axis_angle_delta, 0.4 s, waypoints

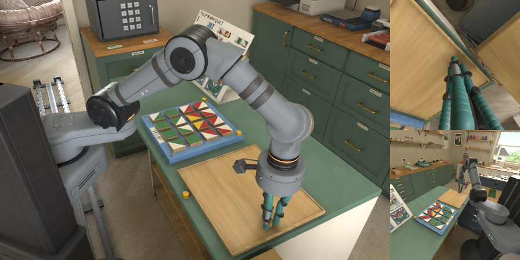R 126 -560 29, 0 0 -100, -69 -73 0, 17. Base. Camera -411 -568 671, 76 29 -58, 36 -93 0

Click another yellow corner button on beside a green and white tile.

position: 0.9 2.0 4.1; rotation: -0.97 0.11 0.21 0.1; gripper: 0.9
base: 0.0 0.0 0.0
